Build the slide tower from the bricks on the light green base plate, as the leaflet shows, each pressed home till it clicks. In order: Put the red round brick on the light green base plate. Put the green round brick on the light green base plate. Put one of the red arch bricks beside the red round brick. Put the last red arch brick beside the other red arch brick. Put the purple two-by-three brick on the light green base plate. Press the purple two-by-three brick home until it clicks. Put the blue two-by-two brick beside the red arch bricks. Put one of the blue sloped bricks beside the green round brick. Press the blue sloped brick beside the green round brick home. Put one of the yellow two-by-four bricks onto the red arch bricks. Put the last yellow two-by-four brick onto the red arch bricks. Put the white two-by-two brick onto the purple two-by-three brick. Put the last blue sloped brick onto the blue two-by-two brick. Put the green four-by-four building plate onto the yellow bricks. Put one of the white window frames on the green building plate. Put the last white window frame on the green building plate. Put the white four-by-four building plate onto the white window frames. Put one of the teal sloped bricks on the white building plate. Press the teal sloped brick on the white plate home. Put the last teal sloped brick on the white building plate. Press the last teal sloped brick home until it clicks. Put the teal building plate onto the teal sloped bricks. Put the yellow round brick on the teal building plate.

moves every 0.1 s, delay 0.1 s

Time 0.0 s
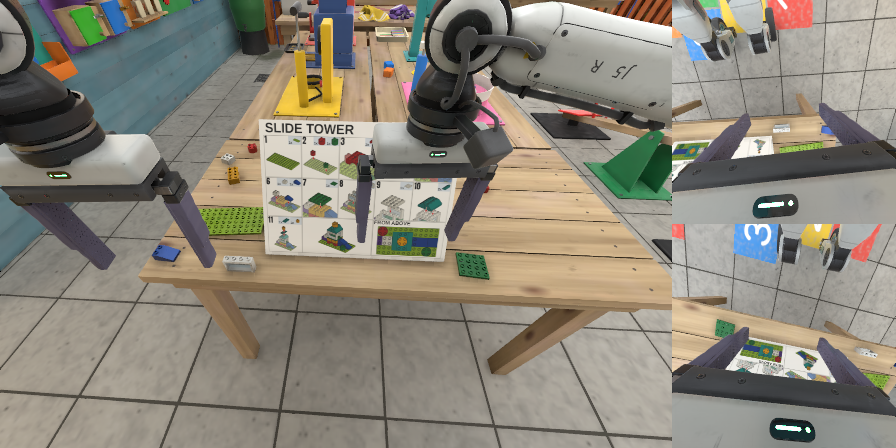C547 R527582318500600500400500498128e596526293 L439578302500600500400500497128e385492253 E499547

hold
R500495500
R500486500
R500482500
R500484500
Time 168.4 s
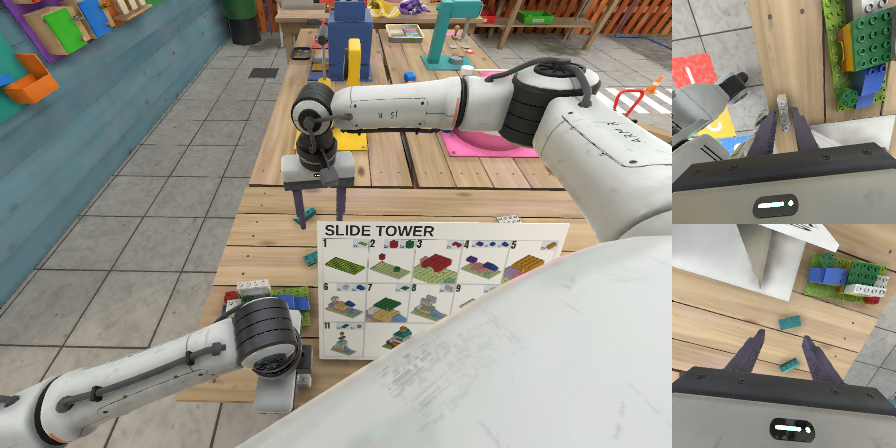C550 R491620347500600500401500488070e564543331 L479647274500600500501500600029e410583244 E471550

L500501500
L500500500500501500471
hold
L500500500
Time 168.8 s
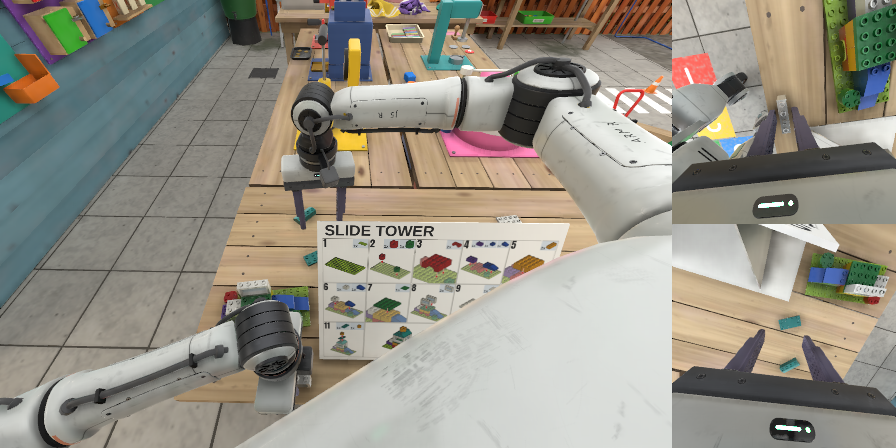C550 R491620347500600500401500488070e564543331 L479648274500600500502500600029e410583244 E471550

hold
hold
hold
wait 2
L498486503500499500500
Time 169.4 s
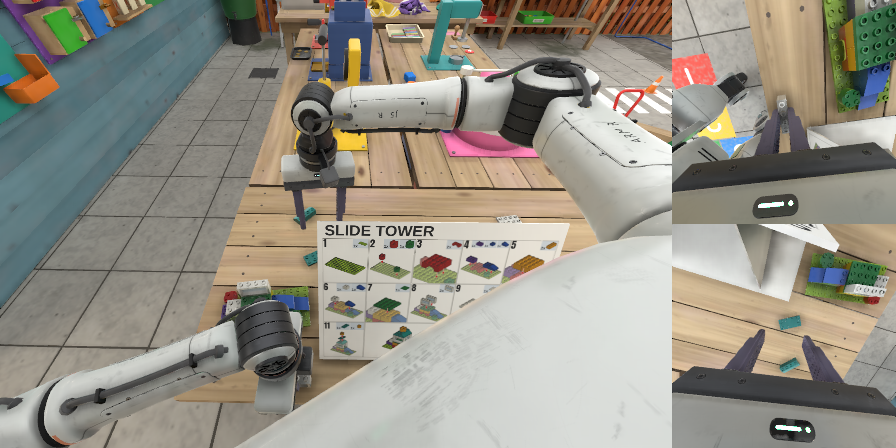C550 R491620347500600500401500488070e564543331 L479648274500600500502500600015e410583244 E471550

L494472507
L487465518500498500500
L479463528499496500500
L474465535499495500500
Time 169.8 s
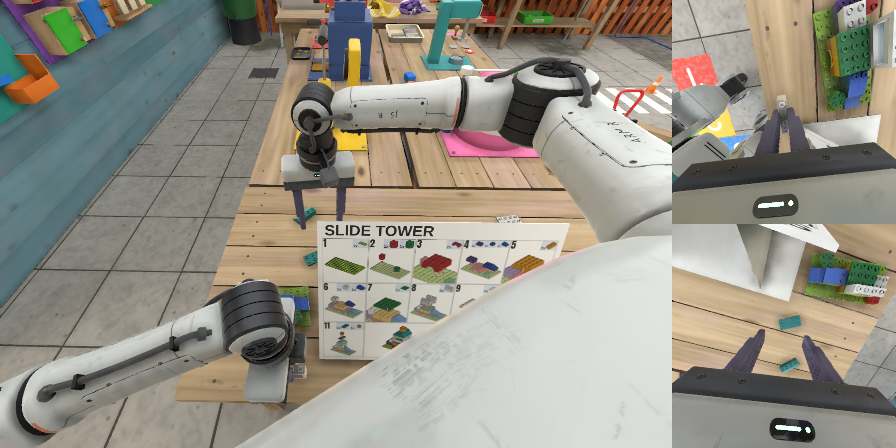C550 R491620347500600500401500488070e564543331 L476638278500600501500499600014e408579246 E471550

L472470538500495500500
L473476538501495500500
L475481535501495500500
L478487530500496500500
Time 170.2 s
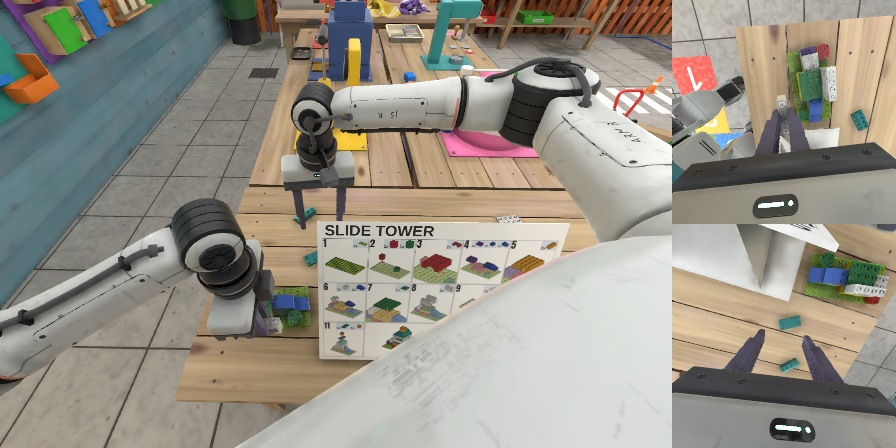C550 R491620347500600500401500488070e564543331 L465625294500600500492500600014e405570250 E471550

L482494524500497501500
L490502514
L497508504
L500507500501500500500
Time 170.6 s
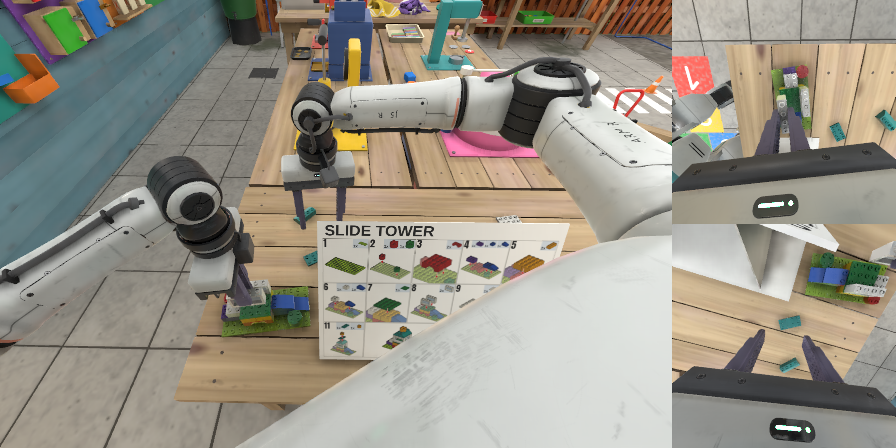C550 R491620347500600500401500488070e564543331 L457622304500600499488500599014e404566252 E471550

hold
hold
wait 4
L500502499
L499504498500499500500
